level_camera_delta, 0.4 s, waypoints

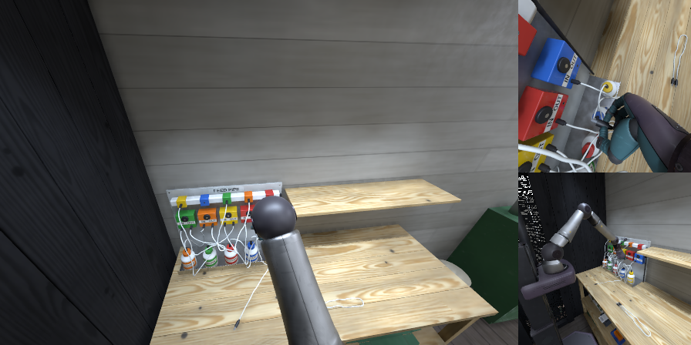R -21 710 668, -62 65 44, 76 64 12, 1, tips 18 35 106, 18 57 108, 7 46 62, -10 43 56, -22 42 51. Base. Camera 1011, 0 47 88, 100 0 0

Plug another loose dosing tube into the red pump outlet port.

R488567579500503500499t505529478i508472475m500500500r500500500l500500500 B500500500
